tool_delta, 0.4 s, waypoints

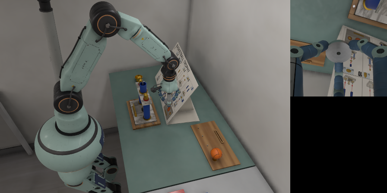R 90 797 856, 1 100 0, 5 0 100, 42, tips 0 -29 146, 26 14 146, -24 15 146. Base. Camera 1010, -3 66 75, 100 4 0

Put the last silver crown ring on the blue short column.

R569568432500501500485t500509497i488493496m511492496 B500500500
